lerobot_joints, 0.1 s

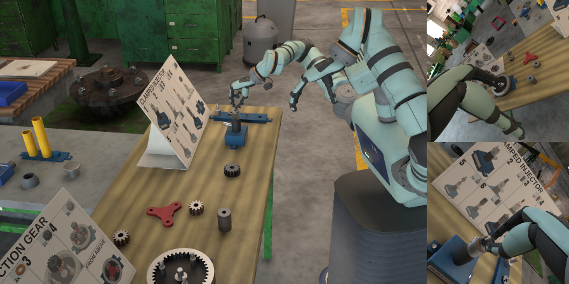R joints 97 104 -50 130 106 -103 105, 510 -330 149, 16 -7 -98, 93 -33 17, 2, tips 13 29 105, 13 49 106, 6 37 56. L joints 161 73 -74 94 163 -142 114, 424 171 393, 0 0 -100, -100 0 0, 81, tips 13 10 103, 18 -89 104, 3 -90 105. Torso joints 103. Base. Camera 780 1052 880, -11 -84 -53, -99 16 -5
{"right_j1.pos": 96.7, "right_j2.pos": 104.0, "right_j3.pos": -49.7, "right_j4.pos": 130.3, "right_j5.pos": 105.7, "right_j6.pos": -103.2, "right_j7.pos": 105.1, "right_grip.pos": 2, "right_thumb_x.pos": 13.4, "right_thumb_y.pos": 28.9, "right_thumb_z.pos": 104.7, "right_index_x.pos": 13.4, "right_index_y.pos": 49.4, "right_index_z.pos": 106.0, "right_middle_x.pos": 5.5, "right_middle_y.pos": 37.0, "right_middle_z.pos": 56.3, "left_j1.pos": 160.7, "left_j2.pos": 73.2, "left_j3.pos": -73.9, "left_j4.pos": 94.1, "left_j5.pos": 163.1, "left_j6.pos": -141.7, "left_j7.pos": 114.3, "left_grip.pos": 100, "left_thumb_x.pos": 12.7, "left_thumb_y.pos": 10.3, "left_thumb_z.pos": 103.3, "left_index_x.pos": 17.8, "left_index_y.pos": -89.0, "left_index_z.pos": 104.3, "left_middle_x.pos": 3.4, "left_middle_y.pos": -89.5, "left_middle_z.pos": 105.2, "t1.pos": 103.2, "forward.pos": 0.0, "left.pos": 0.0, "turn_left.pos": 0.0}

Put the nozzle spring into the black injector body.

{"right_j1.pos": 96.7, "right_j2.pos": 104.0, "right_j3.pos": -49.8, "right_j4.pos": 130.4, "right_j5.pos": 105.6, "right_j6.pos": -103.2, "right_j7.pos": 105.2, "right_grip.pos": 0, "right_thumb_x.pos": 13.8, "right_thumb_y.pos": 33.5, "right_thumb_z.pos": 103.4, "right_index_x.pos": 14.2, "right_index_y.pos": 44.2, "right_index_z.pos": 104.5, "right_middle_x.pos": 5.5, "right_middle_y.pos": 37.0, "right_middle_z.pos": 55.8, "left_j1.pos": 160.7, "left_j2.pos": 73.2, "left_j3.pos": -73.9, "left_j4.pos": 94.1, "left_j5.pos": 163.0, "left_j6.pos": -141.7, "left_j7.pos": 114.2, "left_grip.pos": 100, "left_thumb_x.pos": 12.7, "left_thumb_y.pos": 10.3, "left_thumb_z.pos": 103.3, "left_index_x.pos": 17.8, "left_index_y.pos": -89.0, "left_index_z.pos": 104.3, "left_middle_x.pos": 3.4, "left_middle_y.pos": -89.5, "left_middle_z.pos": 105.3, "t1.pos": 103.2, "forward.pos": 0.1, "left.pos": 0.1, "turn_left.pos": 0.0}
